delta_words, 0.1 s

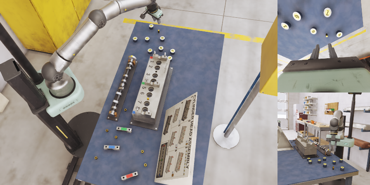R 35 1199 1260, 19 96 18, -70 0 71, 30. Base. Camera 1347, -6 86 51, 100 7 0

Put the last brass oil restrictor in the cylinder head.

R right 6 down 43 away 26 tipaway 1 B500500500
